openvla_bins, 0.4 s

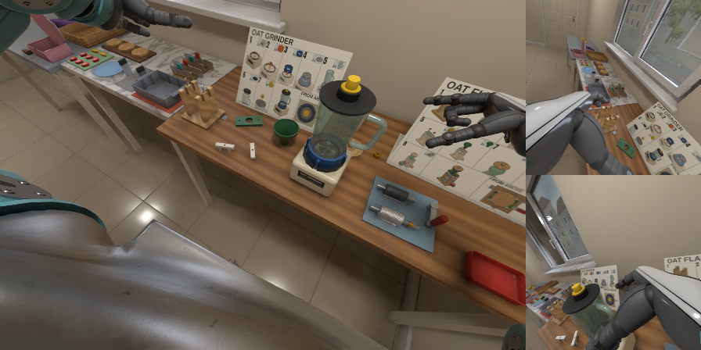R 309 -101 361, -83 -3 56, 36 -79 50, 72, tips 15 -12 123, 15 106 124, 6 44 74. L -175 -280 376, 65 -14 75, 73 38 -56, 96, tips 15 36 106, 21 -130 107, 4 -131 108. Base. Camera 593, 0 -56 -83

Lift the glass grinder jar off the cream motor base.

128 128 128 128 128 128 152 128 137 129 128 119 129 128 128 128 136 130 132 130 131 133 255 128 120 135 128 135 135 128 135 135 128 128 128
